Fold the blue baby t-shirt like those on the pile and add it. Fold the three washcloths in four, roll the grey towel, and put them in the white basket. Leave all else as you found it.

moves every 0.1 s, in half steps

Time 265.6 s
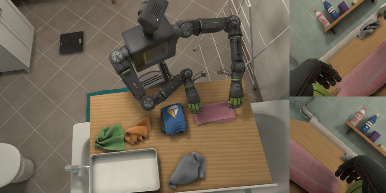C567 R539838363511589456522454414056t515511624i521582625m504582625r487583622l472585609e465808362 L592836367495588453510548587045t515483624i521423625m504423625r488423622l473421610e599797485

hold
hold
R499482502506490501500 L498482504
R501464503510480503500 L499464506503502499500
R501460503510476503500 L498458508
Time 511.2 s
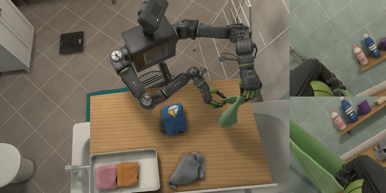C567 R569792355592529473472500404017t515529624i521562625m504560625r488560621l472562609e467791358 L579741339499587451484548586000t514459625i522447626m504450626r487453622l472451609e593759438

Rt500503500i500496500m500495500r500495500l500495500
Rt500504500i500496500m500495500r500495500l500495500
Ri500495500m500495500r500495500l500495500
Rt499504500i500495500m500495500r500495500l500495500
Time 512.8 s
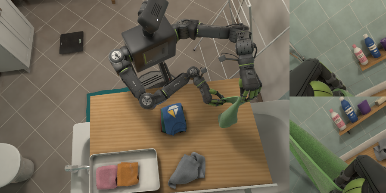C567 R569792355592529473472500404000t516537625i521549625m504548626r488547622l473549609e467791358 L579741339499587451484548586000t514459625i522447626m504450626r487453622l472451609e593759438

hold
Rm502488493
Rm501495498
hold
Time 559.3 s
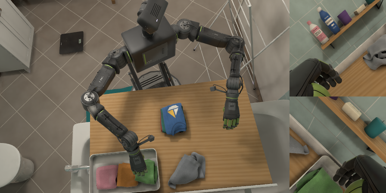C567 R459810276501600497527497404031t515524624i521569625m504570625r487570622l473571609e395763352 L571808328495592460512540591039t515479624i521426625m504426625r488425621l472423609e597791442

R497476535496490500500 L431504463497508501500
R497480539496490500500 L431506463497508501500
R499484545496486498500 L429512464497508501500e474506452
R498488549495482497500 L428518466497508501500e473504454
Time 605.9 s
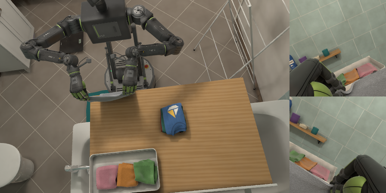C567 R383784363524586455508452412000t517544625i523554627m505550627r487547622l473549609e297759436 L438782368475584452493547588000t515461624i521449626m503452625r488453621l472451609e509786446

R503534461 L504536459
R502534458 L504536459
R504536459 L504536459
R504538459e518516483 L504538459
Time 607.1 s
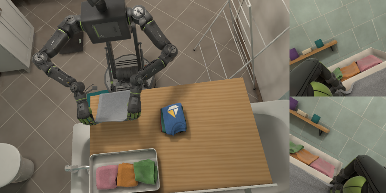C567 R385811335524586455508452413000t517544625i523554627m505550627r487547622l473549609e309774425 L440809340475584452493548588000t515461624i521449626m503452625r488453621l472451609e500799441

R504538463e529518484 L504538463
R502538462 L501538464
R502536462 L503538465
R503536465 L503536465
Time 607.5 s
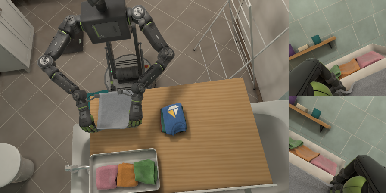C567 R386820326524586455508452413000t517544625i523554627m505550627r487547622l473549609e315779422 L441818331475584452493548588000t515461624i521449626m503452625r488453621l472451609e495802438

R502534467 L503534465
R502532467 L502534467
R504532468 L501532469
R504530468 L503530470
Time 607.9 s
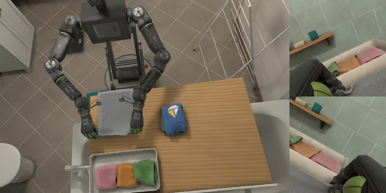C567 R387828318524586455508452413000t517544625i523554627m505550627r487547622l473549609e322784419 L441826323474584452492548588000t515461624i521449626m503452625r488453621l472451609e489803435

R503530470 L504530468
R501530469 L502532467
R503530470 L502528471
R502516483 L501516485
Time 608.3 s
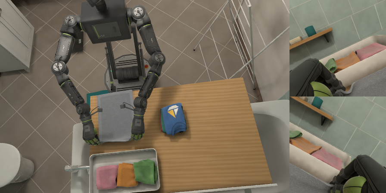C567 R387835311524586455508452413000t517544625i523554627m505550627r487547622l473549609e331788417 L442833316474584452492548588000t515461624i521449626m503452625r488453621l472451609e481804432

R501502498
hold
L500496504
hold
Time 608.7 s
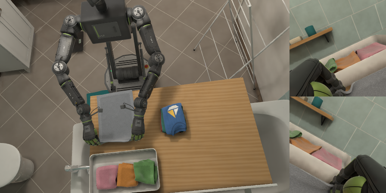C567 R387834311524586455508452413000t517544625i523554627m505550627r487547622l473549609e332789417 L442833316475584452492548587000t515461624i521449626m503452625r488453621l472451609e480804432

hold
hold
hold
L499496506
hold
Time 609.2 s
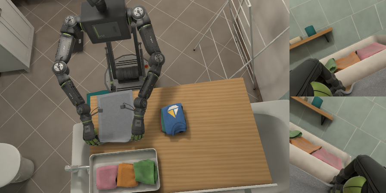C567 R387835311524586455508452413000t517544625i523554627m505550627r487547622l473549609e332789417 L442833316475584452492548587000t515461624i521449626m503452625r488453621l472451609e480804432

hold
hold
R501500507497498501500 L499502511498498499500
R501502510496496500500 L501502519496496500500
R503504511494496499500 L502502522494496499500e516520513
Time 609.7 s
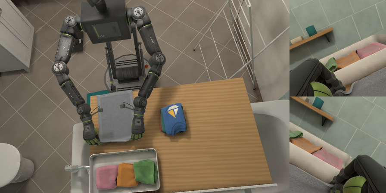C567 R388835312525585454509450414000t517544625i523554627m505550627r487547622l473549609e331790418 L442834317476583450491549587000t515461624i521449626m503452625r488453621l472451609e482806433

R502504513494496499500 L500500521493496501500e514518512
R499506518494496499500 L502502522491496500500e513522514
R498500521491498500500 L499502522491498500500e512526516
R498502524491500500500e479522509 L498502524492500498500
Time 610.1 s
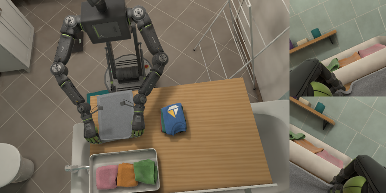C567 R388836315526582450511446417000t517544625i523554627m505549627r487547622l473549609e326795419 L443834321477580444489555583000t515460624i521448626m503452625r488453621l472451609e486811437

R498502524492500498500 L498502524492500498500
R499500522492500498500 L499500522491500500500
R499502522491500500500 L499502522491500500500
R499502522491500500500 L498502524491500500500
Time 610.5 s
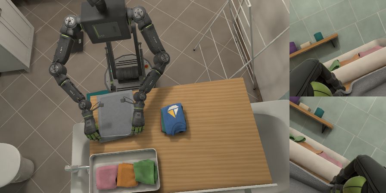C567 R388837319527579445510440420000t517544625i523554627m505549627r487547622l473549609e322800422 L442835326478576439490560579000t515460624i521448626m503452625r488453621l472451609e488817441

R497506523492500498500 L498504524494500499500
R497506523494500499500 L499506522494500499500
R498506524494500499500 L499506522494500499500
R499506522494500499500 L499506522494500499500
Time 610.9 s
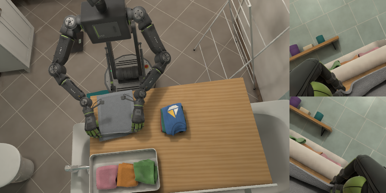C567 R387838324528575440510436424000t517544625i523554627m505549627r487547622l473549609e318805425 L442837331479574436490564576000t515460624i521448626m503452625r488453621l472451609e490822446

R498506521494500499500 L498504521496500500500
L499502515497500501500
hold
R501498503
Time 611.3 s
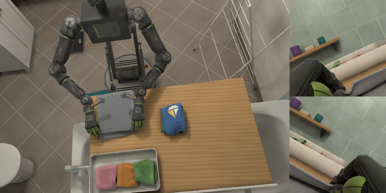C567 R387839326528574438509434425000t517544625i523554627m505549627r487547622l473549609e316808427 L442837333479572434490566575000t515460624i521448626m503452625r488453621l472451609e490825448

R501498503
hold
hold
R499496502
R499494502
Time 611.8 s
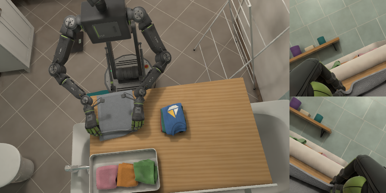C567 R387839326528574439509434425000t517544625i523554627m505549627r487547622l473549609e316808427 L442837333479572434490566575000t515460624i521448626m503452625r488453621l472451609e490825448

hold
hold
hold
R501492494504500502500 L500492491503500499500
R502484483508500502500 L501484482506500501500
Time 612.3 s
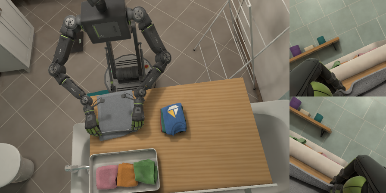C567 R387838326528575439510435425000t517544625i523554627m505549627r487547622l473549609e316807426 L442837332479573435491565575000t515460624i521448626m503452625r488453621l472451609e490824447

R502480479509500500500 L502482480508500502500
R502482480509500500500e517464482 L503482481509500500500
R502484483508500502500e518464483 L501484482509500500500
R501486482508500502500e519466485 L501486482508500502500
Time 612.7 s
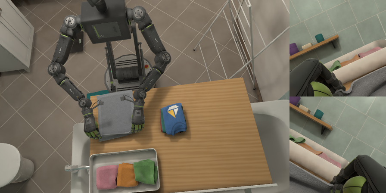C567 R387835321527579445510440420000t517544625i523554627m505549627r487547622l473549609e320799422 L442834328478577440490560580000t515460624i521448626m503452625r488453621l472451609e489818442

R501492482506500501500 L501492482506500501500
R501498482506500501500 L502498480507500499500
R501502482506500501500 L501502482507500499500
R503504481506500501500 L501504482506500501500
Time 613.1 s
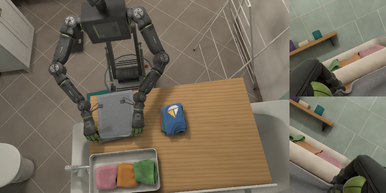C567 R388835316527582449511445417000t517544625i523554627m505549627r487547622l473549609e324795420 L442834323478580444490555583000t515460624i521448626m503452625r488453621l472451609e487813438

R501508482506500501500 L501508482506500501500
R502508483504500500500 L501508482504500500500
R502510480504500500500 L503512481504500500500
R502516480 L503516481
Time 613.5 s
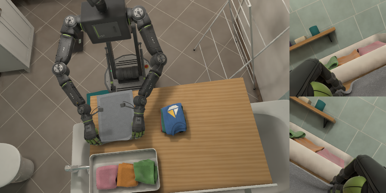C567 R388838312526584453511449415000t517544625i523554627m505549627r487547622l473549609e332793418 L443837319477582448489551585000t515460624i521448626m503452625r488453621l472451609e482810435

R502518483504500502500 L503518481503500499500
R501520485504500500500 L500518484504500500500
R500506491 L500508491
hold
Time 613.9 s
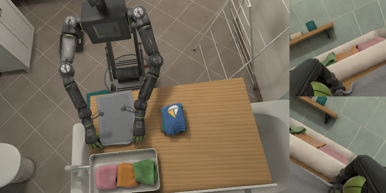C567 R388842307526585455511451414000t517544625i523554627m505549627r487547622l473549609e340793417 L443840315477583450489549586000t515460624i521448626m503452625r488453621l472451609e477808432

hold
hold
hold
hold
R501500507
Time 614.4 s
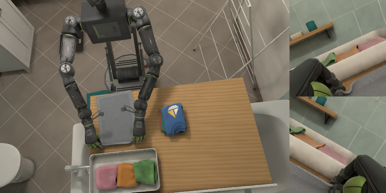C567 R388842307526585454511450414000t517544625i523554627m505549627r487547622l473549609e340793417 L443840315477583449489550586000t515460624i521448626m503452625r488453621l472451609e477808432

R500500509
hold
hold
hold
R502496505t503538480i496476489m500489493r500502500l499502501 Lt504467483i498521490m502508496r500498501l499498500
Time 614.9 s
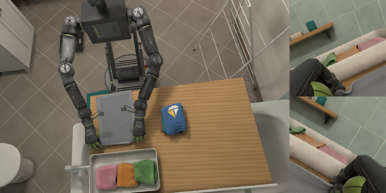C567 R388842308526585454511450414000t517544625i523554627m505549627r487547622l473549609e340793417 L443840315477583449489549586000t515460624i521448626m503452625r488453621l472451609e477808432

Rt500516492i498495497m499503498r500508500l497511502 L500494504t502486493i499503498m501494499r499488502l498491501
R499494506t498486499i499514500m498519499r499523501l498524501 L500492504t500511500i500484501m500482501r499476502l498479501
R499492506t498472500i499521498m499522500r500525501l501527499 L501492503t500523501i500479500m499470502r500475501l501473500
R499490506t498469500i498520498m500520500r501516500 L499492502t500527501i500477498m500476500r501485499
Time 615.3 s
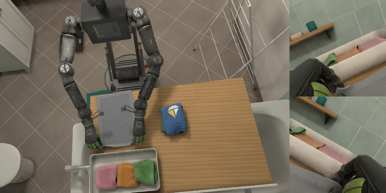C567 R388841308526585454511450414016t516535624i522566626m504565626r486567623l471570611e339792417 L443840315477583449489549586018t515468624i521436627m504435626r487432624l470431610e477807432

R499492506t499480499i499512498m500513499r501509499 L498492504t500516501i500486499m500488499r501492498l502490499
R500494504t500493499i499503499m500506499r500506499 Lt500507500i500494499r500496498l501497499
R500494504t500497500i500499500m500503500l500501500 L500494504t500504500m500501500
R500494504 Li500501500l500499500
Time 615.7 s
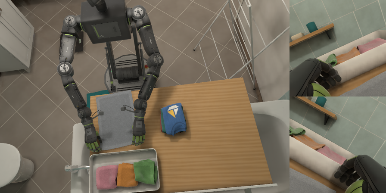C567 R388840308526585454511450414046t515517624i521577625m504577625r487576622l472579609e339792417 L443839315477583449489549586045t515483624i521423625m504422625r488424621l472421609e478807432

R499494506 L501494503t499503500
R499494506t500501500 L501492503
R500492504 L500492504
Lt500499500
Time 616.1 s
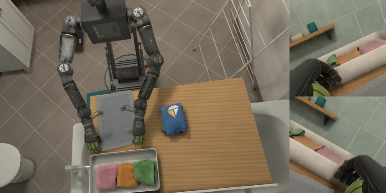C567 R388839308526585454511450414046t515516624i521577625m504577625r487578622l472579609e339791417 L443837315477583449489549586047t515485624i521423625m504423625r487423621l472420609e478806432

Lt500498500
hold
hold
R499482527498498499500t500495500i500506500m500505500r500505500l500505500 L492478523499498497500t500505500i500494500m500494500r500494500l500495500e520500506
R498464546496498498500 L486460543497496494500t500505500e537504515
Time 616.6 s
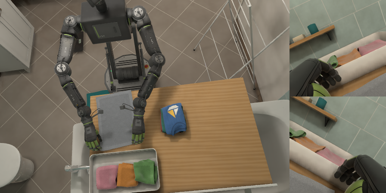C567 R389837311527585454511450414051t515514624i521580625m504580625r487580622l472582609e335791417 L443835317479583449489550586051t515486624i521420625m504420625r487420621l472418609e480807433

R495456556496498495500l500504500 L484456555496494491500e538508518
R497464560497496496500 L484462559498494492500m500499500
R499478565496496498500e439496520 L485474565497496496500
R499486570496498498500 L484484571496498498500
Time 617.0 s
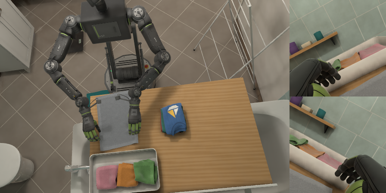C567 R388830324530582452512447416056t515512624i521582625m504582625r487582622l472585609e319790421 L439828331485583446488553584056t515489624i521418625m504418625r487417621l472416609e489809438

R498492579496498498500 L482492579496498500500
R498496583496498500500 L480496583496498500500
R497498585496498500500 L479498584496500500500e527520530
R496500584496498500500 L480500583496500500500e526516528
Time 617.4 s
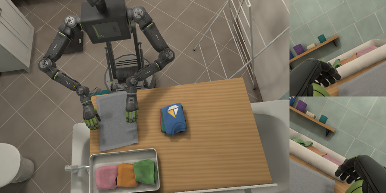C567 R387829342530580449512444418056t515512624i521582625m504582625r487582622l472585609e306794427 L435827349486580442487556582056t515489624i521418625m504418625r487417621l472416609e496815445

R496500584 L482500584
R497502585498498499500e465510527 L481500585498500499500
R498500583496498500500e468506526 L480498583496498498500
R498502583496498500500e470512527 L480500583496498498500
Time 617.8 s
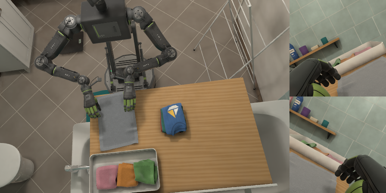C567 R386829360531579447513441420056t515512624i521582625m504582625r487582622l472585609e298796434 L431827367487579440487559580056t515489624i521418625m504418625r487417621l472416609e500820451

R499502581e473512524 L481502581496500498500
R499504577498498499500e479512523 L482504576497500501500
R500506568496498500500e482512520 L486506568497500501500
R499508561496498500500 L487508561496500498500
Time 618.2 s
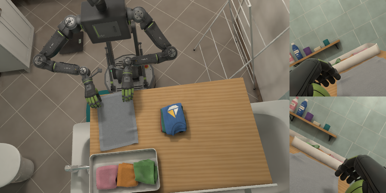C567 R386830376532577445513438422056t515512624i521582625m504582625r487582622l472585609e293799439 L427828383487577437487561578056t515489624i521418625m504418625r487417621l472416609e501824456

R499510556496498500500 L490510556496498498500
R501510553496498500500 L492510553496498500500
R499510552496500498500 L492510553496500500500
R499510552496500498500 L493510551496500498500e500514516
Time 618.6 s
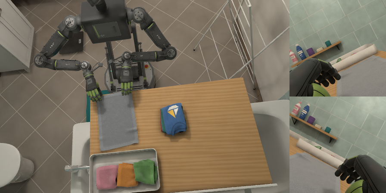C567 R385833388533575442513436424056t515512624i521582625m504582625r487582622l472585609e290803443 L425831394488575435487564576056t515489624i521418625m504418625r487417621l472416609e500829460

R499512547496498500500 L493512546496500498500e499514515
R501516541496498500500 L493514542496500500500e498516517
R501520532497500501500 L496518532
R500522521497500501500e502512505 L498522521498500499500
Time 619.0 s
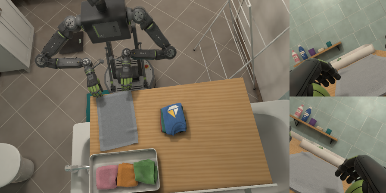C567 R385837396534573441513434426056t515512624i521582625m504582625r487582622l472585609e289807446 L424835402489573433487566574056t515489624i521418625m504418625r487417621l472416609e500833464

R500526513e504512505 L500526513496500498500
R500526509498500499500e502514505 L500528509
R501528507496500498500e503516506 L500528509497500501500
R501524507 L501524507497500501500
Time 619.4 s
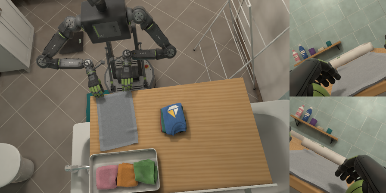C567 R385843397534571439513432428056t515512624i521582625m504582625r487582622l472585609e290810448 L424841404489572431487568572056t515489624i521418625m504418625r487417621l472416609e501835467

R502516505 L500514504
R501504503
hold
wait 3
R502496501 L502498501
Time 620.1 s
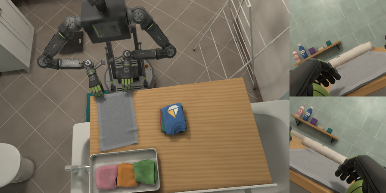C567 R385844398534571439513432428056t515512624i521582625m504582625r487582622l472585609e290811448 L424842404489571431487568572056t515489624i521418625m504418625r487417621l472416609e501835469

R501496498
L502498501
hold
R502498501
hold
R500500500 L500500500
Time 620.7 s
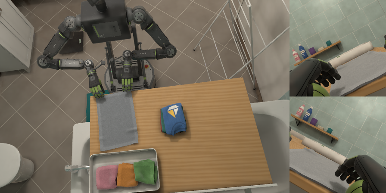C567 R385844397534571439513432428056t515512624i521582625m504582625r487582622l472585609e290811448 L424842404489571431487568572056t515489624i521418625m504418625r487417621l472416609e501835469

R500506500 L500506500
R500512500 L500510500
R502512501 L502512501
R501510503 L502512501
